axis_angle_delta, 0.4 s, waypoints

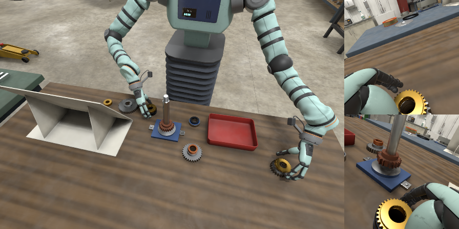R 438 -135 16, -11 41 -91, 97 26 0, 74, tips 13 -4 104, 17 83 106, 4 83 106. L 582 448 37, 11 -41 -91, -97 -26 0, 78, tips 13 6 105, 18 -85 106, 3 -85 105. Base. Camera 950 115 625, -63 -17 -76, -27 96 1

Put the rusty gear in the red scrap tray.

right position: 0.0 0.0 -0.1; rotation: 0.14 0.95 0.28 0.1; gripper: 7.4; thumb: 0.0 0.0 0.0; index: 0.0 0.0 0.0; middle: -0.1 0.0 0.0
left position: -0.1 0.1 3.7; gripper: 7.8; thumb: 0.0 0.0 0.0; index: 0.0 0.0 0.0; middle: 0.0 0.0 0.0
base: 0.0 0.0 0.0
